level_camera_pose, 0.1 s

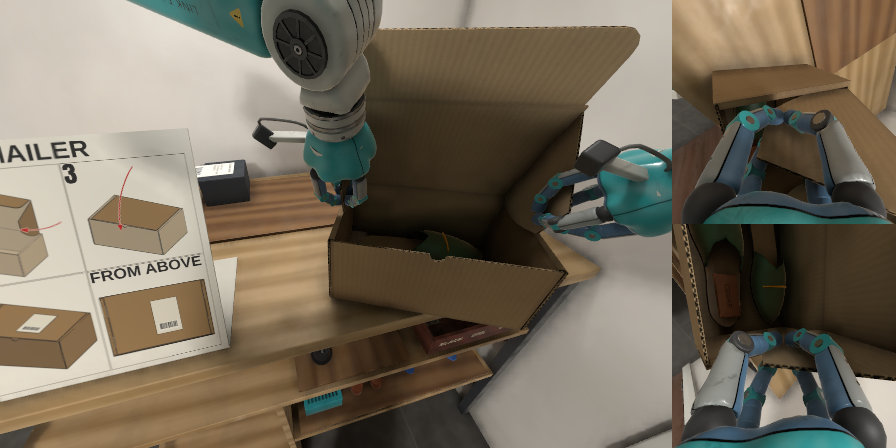R 277 179 269, -22 72 66, 81 -24 53, 7, tips 0 -12 123, 10 0 124, 0 9 123, -8 0 122. L 13 180 322, 10 90 42, -59 -29 75, 3, tips 0 8 123, 9 0 123, 0 -8 122, -8 0 123. Base. Head 24 36. Camera 1151, 0 59 81, 100 0 0
R569545317478572566581476553007t500500500i500500500m500500500r500500500 L503545330510590542441471575003t500500500i500500500m500500500r500500500 B500500500 E500500

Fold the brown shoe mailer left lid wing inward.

R569548317474566571579473554000t500506497i489503494m499490495r508503496 L503547330511588546441469574000t500493497i490502494m500506497r511502494
